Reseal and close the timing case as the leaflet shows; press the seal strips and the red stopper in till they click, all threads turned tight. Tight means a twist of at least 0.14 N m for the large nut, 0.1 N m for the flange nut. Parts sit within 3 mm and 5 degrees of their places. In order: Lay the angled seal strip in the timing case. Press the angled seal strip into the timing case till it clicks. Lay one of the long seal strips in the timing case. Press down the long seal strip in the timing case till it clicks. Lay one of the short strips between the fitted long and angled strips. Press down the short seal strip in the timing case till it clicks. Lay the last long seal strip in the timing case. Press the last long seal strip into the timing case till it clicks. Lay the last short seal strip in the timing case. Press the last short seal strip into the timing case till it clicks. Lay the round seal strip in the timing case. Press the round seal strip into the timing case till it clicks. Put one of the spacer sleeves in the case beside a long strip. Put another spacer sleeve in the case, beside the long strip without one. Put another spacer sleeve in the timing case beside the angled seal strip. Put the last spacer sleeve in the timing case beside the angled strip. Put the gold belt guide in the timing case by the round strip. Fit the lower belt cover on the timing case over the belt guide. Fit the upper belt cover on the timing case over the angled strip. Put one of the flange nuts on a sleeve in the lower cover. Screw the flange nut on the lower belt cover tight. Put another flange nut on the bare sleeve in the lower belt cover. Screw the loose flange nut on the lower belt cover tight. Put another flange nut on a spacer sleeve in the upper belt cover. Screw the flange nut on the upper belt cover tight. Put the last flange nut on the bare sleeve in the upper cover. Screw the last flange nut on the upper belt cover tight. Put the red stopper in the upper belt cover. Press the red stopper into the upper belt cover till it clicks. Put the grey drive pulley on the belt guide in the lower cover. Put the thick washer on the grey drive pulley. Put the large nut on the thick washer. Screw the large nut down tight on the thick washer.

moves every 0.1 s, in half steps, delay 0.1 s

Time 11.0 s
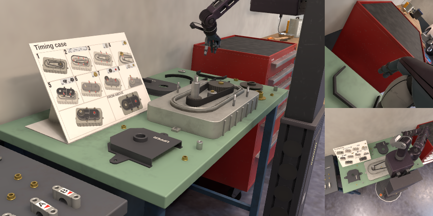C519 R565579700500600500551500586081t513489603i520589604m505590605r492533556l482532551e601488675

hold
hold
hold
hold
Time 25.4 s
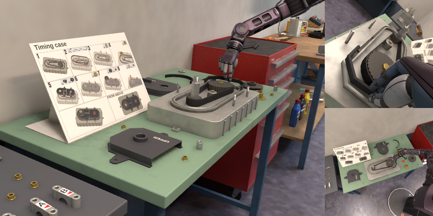C519 R576588610500600499448500415002t513531605i520544606m505546605r491535549l482534545e643513642

R500498497
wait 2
R500504500495506503500
R500508500488510505500
R500516500486510504500
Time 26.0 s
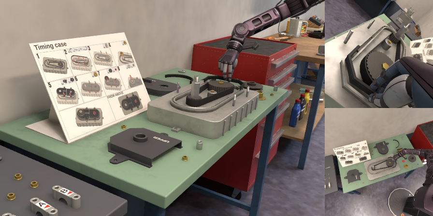C519 R575588610499600497446498416002t513531605i520544606m505546605r491535549l482534545e643513642

R501518498
hold
hold
hold
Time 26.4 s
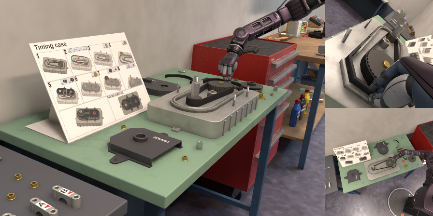C519 R575591610498600492443492418001t513531605i520544606m505545605r491535549l482534545e644516641

R500502497t501506499i499497499m500499500
Rt500502500i500499500
Rt500499500i500501500m500501500
R500500497t500497500i500503500m500504500
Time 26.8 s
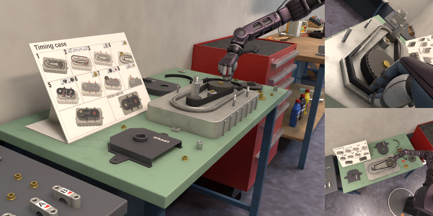C519 R575591610498600492443492418003t513530605i520545606m505545605r491535549l482534545e644516641

Rt500495500i500505500m500506500
R500496497t500494499i500508499m500509500r500500502l500500501
R500482497t500498499m500510501
R500466497m501510502l500500501
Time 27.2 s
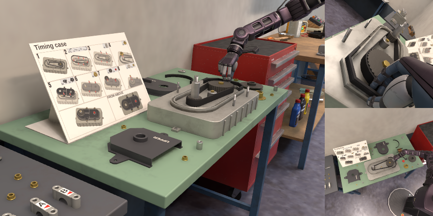C519 R575590610498600492443492418013t512525605i520551605m505549604r491535550l482534545e644516641

R500458497t500501500i500501500r500500502l500500501
R500462497500504500500t500501500m500499500l500500501
R501474498498524499500m500497500l500500501
R501488498500546497500m500497500r500500502l500500501
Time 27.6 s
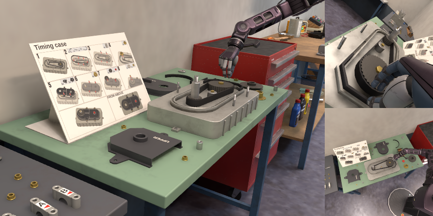C519 R575584609498600493442493419016t513526604i520553605m505555605r491535552l482534547e645511644

R503498497498556496500l500500501e500454518
R501500496498552496500l500500501
R500498497498548496500r500499501l500500501
R501498496498546496500e509494505
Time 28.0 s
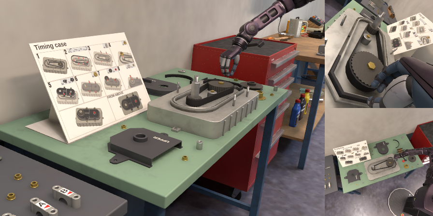C519 R575583610498600493419494442015t513526604i520553605m505553605r492535554l481534548e645504647

R502498494498550496500l501500501
R502500494498562496500r500499501
R500500497498572496500e548570486
R497498500499586494500
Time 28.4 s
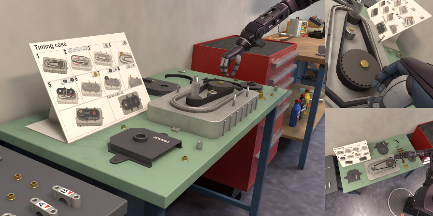C519 R576583609498600492404496473015t513526604i520553605m505553605r492534555l482534549e648505647

R499498502498598493500l500499501
R499498502499600494500
R500500500499588494500e502576447
R500500497501562496500
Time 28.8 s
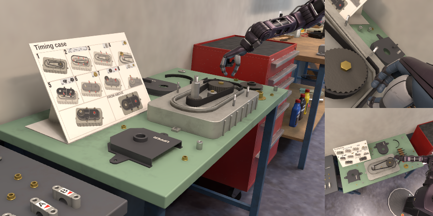C519 R575583610497600492406500533015t513526604i520553605m505553605r492534556l482533550e656523640

hold
hold
R500500497500500500500
hold
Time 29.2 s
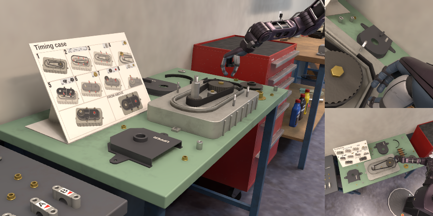C519 R575583610497600493414502551015t513526604i520553605m505553605r492534556l482533550e655529635

hold
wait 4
Rt500498501i500503501
Rt500486502i501518501m500510501r500500504l500500501
Rt499465498i500538496m500530499r499508525l501500513
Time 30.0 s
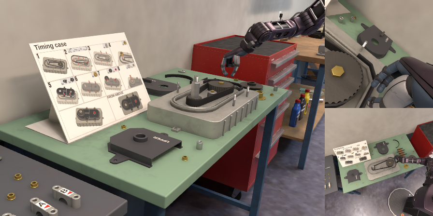C519 R575583609497600492414502551018t512524605i520555606m505553605r492533556l482533550e655529635

Rt500452488i499544489m499546491r496539540l497518534
Rt499459484i497535486m498544486r498567529l492552532
Rt500476486i497522487r499562508l492571503
Rt501490492m499513492l496550488
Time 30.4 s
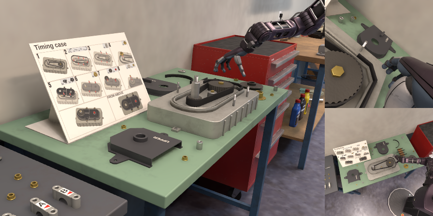C519 R575583609497600492414502551081t512474594i519603595m504603596r489584598l476567589e655529635

Rr501517492l500521486
Ri500501499r500509495l500506494
R495506491504500498500t500502500i500498501m500499501r500503498
R487516478511500496500t500505503i500496503m500497502
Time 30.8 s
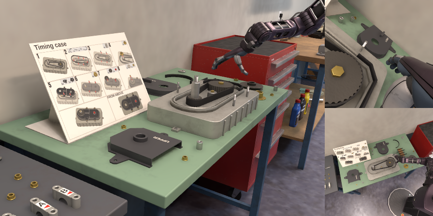C519 R575583609497600493414502551081t513469589i518610590m504611591r489610589l474604572e655529635

R482526472514502496500t500502501i500499501m500499501
R485534474511502496500t500504503i500498501m500499500
R492530485t500499500i500501500
hold
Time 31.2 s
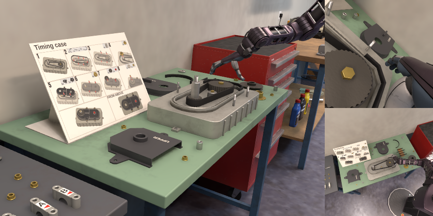C519 R572588605500600500414500552081t513473592i518607592m504609592r489609589l474604571e651534629

Ri500501500
hold
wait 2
R500504497
R500508497502498501500
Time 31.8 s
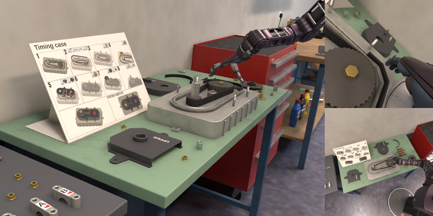C519 R572589605500600500414500552081t513471591i518608592m504608592r489609589l474604571e651535628

R500512497
R500512497
R500512497
R498510499
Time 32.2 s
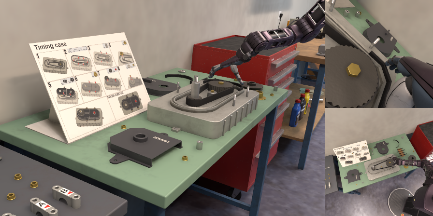C519 R572591605500600500414499551081t513471591i518608592m504608592r489609589l474604571e651536627

R500510500
R501512498
R501516498
R501520498t499500500
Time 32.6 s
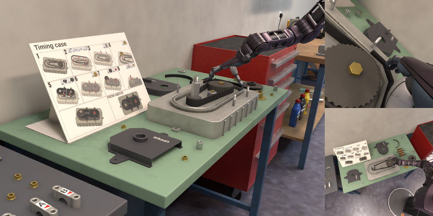C519 R572592605499600500414499551081t513470591i517609591m504608592r489609589l474604571e651537626

R501522498i501498501m500500501
R501526498
R501530498i501496502
R501532498
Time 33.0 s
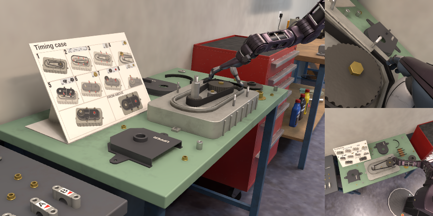C519 R572593605499600500414499551081t513469589i517610590m503609592r489609589l474604571e651537626

R496502499500500500500i501499501r500499501l501499501
Rt500505504i500498502m500498501r500495504l502496505
Rt500505504i500497502
Rt500506505i500497502m500498501r500502499l500501498
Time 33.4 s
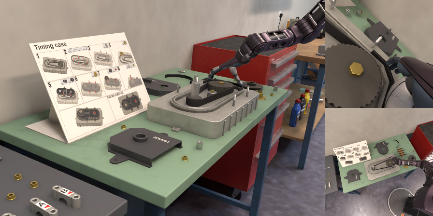C519 R571593605500600499414500551081t512469589i517609590m503609593r490607591l475603573e650537626

Rt501507505
Rt501508506i500497503m500498501r500499501l500499501
R500504500r500496503
R501488506t500506504i500498502m500499500r500497502l501498503
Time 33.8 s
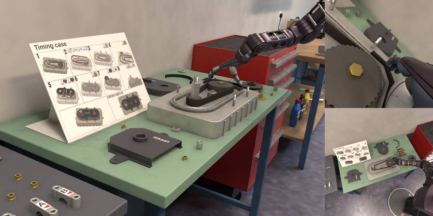C519 R571593605499600499414500551081t512470590i517608591m503607593r490608591l475603573e651537626

R500472516t501501501i501500500m500502499r500503498l499502497
R500468544t500497497i501502498m500504497r500506495l499505495
R502474569t500495496i500503497l499504495
R503490575r500503497
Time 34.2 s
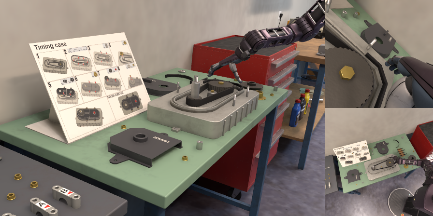C519 R571589609499600500414500551081t513472592i518608591m503609593r490608590l475603573e651534629

R503502559
R502508533
hold
hold
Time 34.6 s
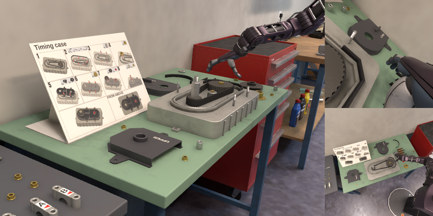C519 R571589620499600500414500551081t513469589i517610589m503610591r489611588l474605570e653529635

hold
Ri500499501
Rt500503503i501495505m501498502r500494504l500499501
Rt501510509i502488511m501491508r500467510l501488512
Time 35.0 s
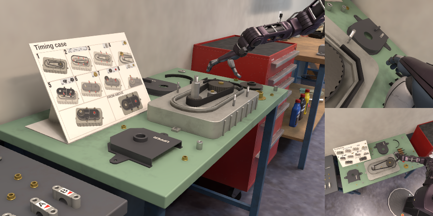C519 R571589621499600500414499551081t513469589i517609590m503610591r489611588l474605570e653529635

Rt501516512i502486511m502484512r501433493l505452517
Rt500517510i502484509m501483511r502434467l507433495
Rt500511506i501489505m501488507r501461460l506446468
Rl503476465
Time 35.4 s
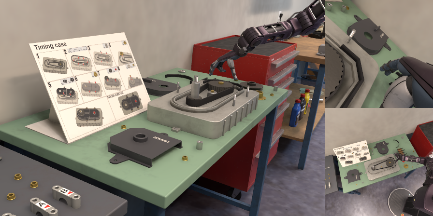C519 R571589621499600500414499551081t513486602i520592603m505594604r491538572l480544578e653529634

Rt500502501l501496483
Rm500499500r500500498l500500495
R503500513501500498500t499511502i500485502m500489500r501501499l500500498
R511504540t500512501i500484501m500488500
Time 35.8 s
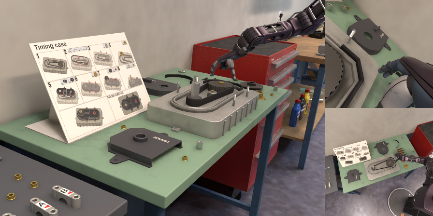C519 R571589621499600500414499551081t513490603i520588604m505589605r491533556l482533552e653529634

R521510572t500513501i500487501m500489500l501500499
R529522597t500510500i500489500m500488500e522458536
R530530611500502500500t500511500i500488500m500488500
R530536614t500510500i500489500m500488500
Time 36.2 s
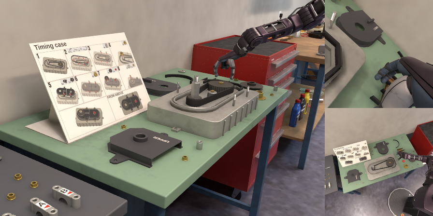C519 R575592635500600500414500551053t513506605i520569606m505573606r492534556l482533551e656525639

R528536601t500510500i500488500m500488500
R523534582t500510500i500494500m500488500
R515526554t500510500i500495500m500494500
R508516525t500504500m500496500
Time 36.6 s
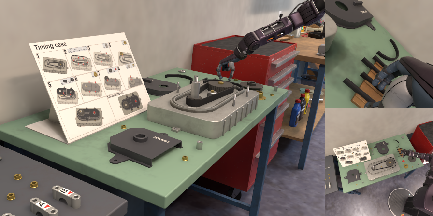C519 R580598653500600500414500552026t513518605i520557606m505557606r492534556l482533550e658520642

Rt500501499
Rt500505499i499497499m500496499r500500499l500500499
Rt500503500i500500499m500499500
R500500497
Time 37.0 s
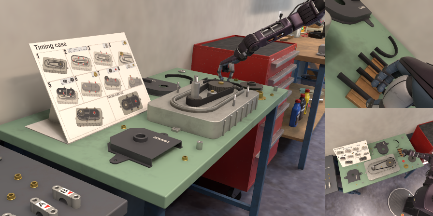C519 R580600655500600500414500552018t513524604i520553605m505554605r492534555l482533550e658520642

R498512496i500501500m500501500
R499526494501500498500r499500501
R499532494
R501526496
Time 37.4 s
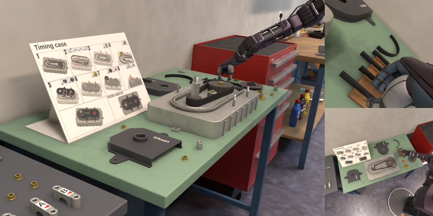C519 R580603655500600500414500552018t513524605i520554605m505555605r492534555l482533550e658522641

R500516497
hold
hold
R501498498
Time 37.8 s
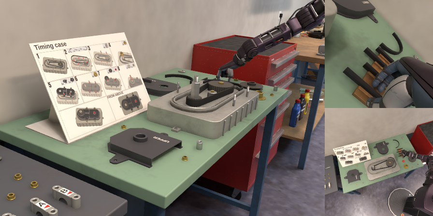C519 R580606655501600501414500552018t513524605i520554605m505555605r491534556l482533550e657525639

hold
hold
hold
R503498500
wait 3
Rt500506500i500496500m500495500
R500500497
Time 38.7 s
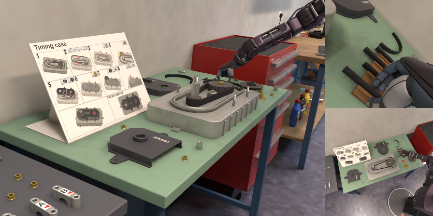C519 R580606655501600501414500552018t513524605i520554605m505555605r491534556l482533550e657525639

Rt500506500i500496500m500495500
Rt500506500i500496500m500495500
Rt500506500i500496500m500499500
Rt500506499i500496500
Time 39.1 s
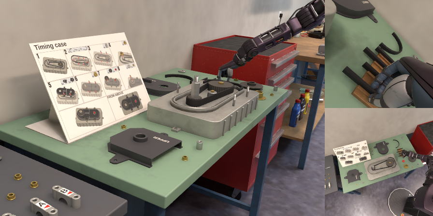C519 R580606655501600501414500552006t513531605i520550605m505550606r491534556l482533550e657525639

Rt500504498i500499499m500497498
Rt501509496i499496498m500493497r500500498l500500499
Rt501514494i498493497m499490496l501500498
Rt501515494r500500497
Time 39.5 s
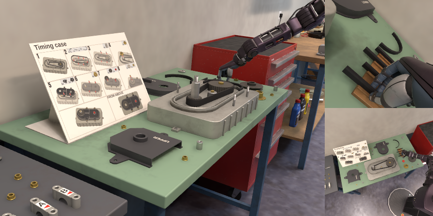C519 R580606655501600501414500552004t513533604i520549605m505550606r491534555l482533549e657525639

Rl501500498
R503486497t502511496i500495498m500492496r500500498l501500498
R501460496t502508497i500496499m500493497r500500498l500500498
R498430483t501507498m500494497r500500498l500500498
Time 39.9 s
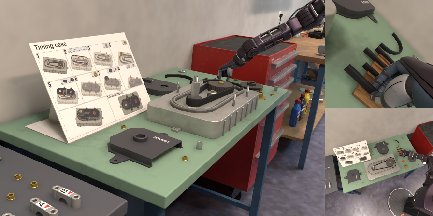C519 R580605655501600501414500552001t512536604i519549605m505549606r491534552l483533547e657525639

R495410462t500506498m500496498r500500498l500500498
R488410436502500501500m500497499r500500498l500501499e505454528
R484422416t500506498i499497499m500498499r500501498
R481440401r500501499
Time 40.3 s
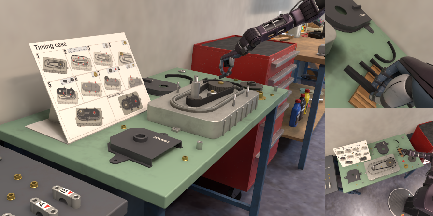C519 R579591649500600501414500552001t513534604i520548605m505548605r492534550l482533545e660516645

R479454391t500505498l500501500
R480466387r500501500
R479474384
R481482382500500503500i500498499
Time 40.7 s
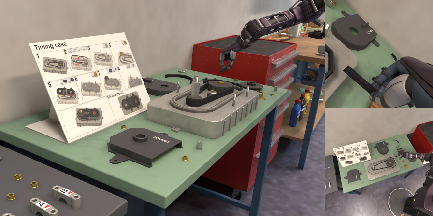C519 R576581630500600502414499552002t512534604i519548605m505548605r492535549l482534544e657519643

R479488381r500500501
R480492392l501500501
R483496411500498500500m500498499e462534455
R485498425e445490485
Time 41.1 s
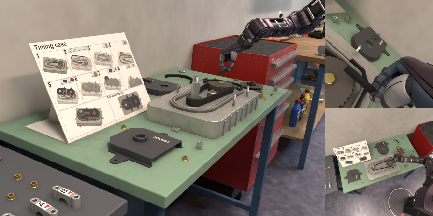C519 R572578609498600502415498552002t513534604i520548605m505548605r492535550l482534545e650530633

R487498432e416440513
R490500437e397412518
R492504441e394410505
R492506441e398418485
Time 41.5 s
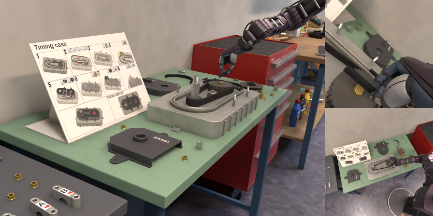C519 R569578595498600502414497551002t513534604i520549605m505549605r492535550l482534545e636524632

R490504434e402428465
R488506417e398436438
R485508402500500500500e395446413
R482512391e405462395
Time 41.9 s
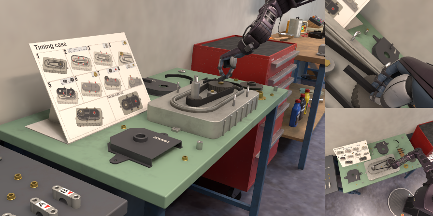C519 R567580582498600502414498552002t513534604i520549605m505549605r492535550l482534545e617510625

R480516387502500501500e421478385
R481520388e440490382
R485524393e452494382
R488526414e466496397
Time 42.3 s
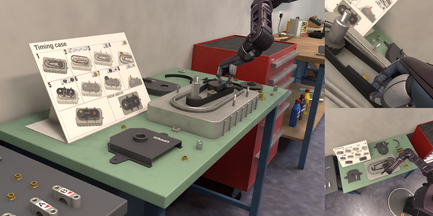C519 R563583562497600502414497552002t513534604i520549605m505549605r492535550l482534545e601505605

R492528438e480500421
R496518468e490500453
Re497502482
hold
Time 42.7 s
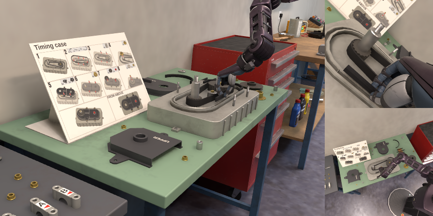C519 R561588549498600503414497552002t513534604i520549605m505549605r492535550l482534545e597504589

hold
R504498498
R503502497
R501508496503498500500
